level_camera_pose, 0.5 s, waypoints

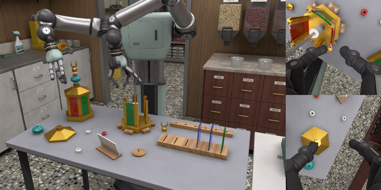R -383 354 1139, 32 90 -29, 13 -35 -93, 53, tips 0 -36 145, 23 103 129, 0 35 147, -23 103 129. L -118 404 1211, 11 99 -9, -99 10 -9, 20, tips 0 20 145, 23 -97 134, 0 -18 146, -23 -95 135. Base. Camera 1489, -1 36 93, 100 2 0
R404588535532590471513465407053t500500500i500500500m500500500r500500500 L471601553511599491401510491020t500500500i500500500m500500500r500500500 B500500500

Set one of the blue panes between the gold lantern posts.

L479586548513599495406511467020t500499500i500495496m500500501r500494495
